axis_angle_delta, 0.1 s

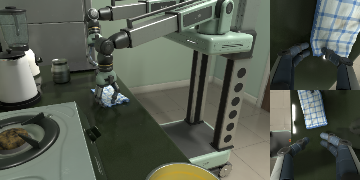R 651 78 118, 0 44 -90, 100 0 0, 28, tips 0 -23 145, 12 22 147, -12 22 147. L 672 332 18, -1 -1 -100, -96 -29 1, 31, tips 0 25 145, 12 -24 147, -12 -21 147. Camera 861 1181 462, -32 -86 -41, -94 35 0

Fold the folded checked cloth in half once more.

right position: 0.0 0.0 0.0; gripper: 2.8; thumb: 0.0 0.0 0.0; index: 0.0 -0.1 0.0; middle: 0.0 0.0 0.0
left position: 0.4 0.1 0.1; gripper: 3.3; thumb: 0.0 0.2 0.1; index: 0.0 0.1 -0.1; middle: 0.0 0.0 0.0
